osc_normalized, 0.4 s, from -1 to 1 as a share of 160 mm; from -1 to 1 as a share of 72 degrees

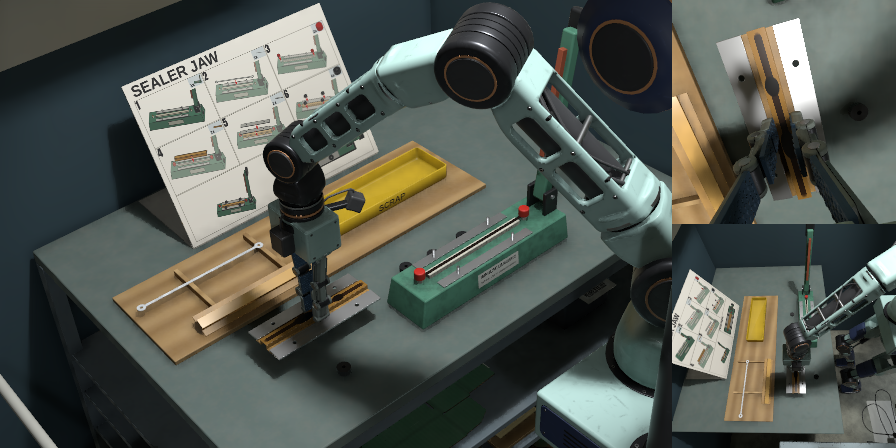R 494 226 65, 0 -1 -100, -100 -1 0, 16. Base. Camera -523 875 1151, 65 -45 -61, -61 -79 -8

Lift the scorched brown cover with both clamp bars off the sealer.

[0.002, 0.003, -0.175, 0.000, 0.000, 0.000, 0.88, 0.000, 0.000, 0.000]
